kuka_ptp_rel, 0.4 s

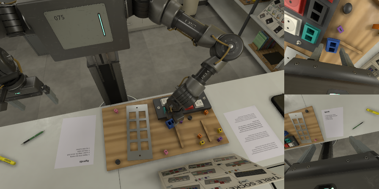R joints 123 33 -102 140 -72 22 -162, 368 -203 428, 0 0 -100, 0 -100 0, 110. L joints 71 49 -113 108 -58 -23 71, 392 337 79, -1 0 -100, 97 26 0, 54. Torso joints 849. Base. Camera 745 130 935, -54 7 -84, 20 98 -4

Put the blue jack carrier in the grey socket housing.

R: PTP_REL {A1 -0.14, A2 0.24, A3 -0.17, A4 -0.26, A5 -0.11, A6 -0.08, A7 -0.55}
L: PTP_REL {A1 -0.19, A2 -0.78, A3 0.34, A4 -0.78, A5 0.05, A6 0.12, A7 0.80}
